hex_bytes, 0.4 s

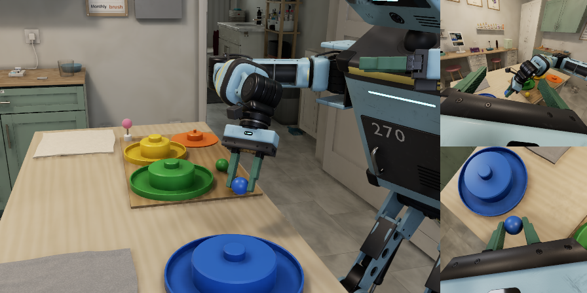R 50 388 860, -21 85 -48, -91 0 40, 36. L 270 124 804, -93 7 37, 37 19 91, 110. Base. Camera 493, 1 33 94, 100 -2 0

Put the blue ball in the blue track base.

892759911897816736C9F800800800800800800000800800800
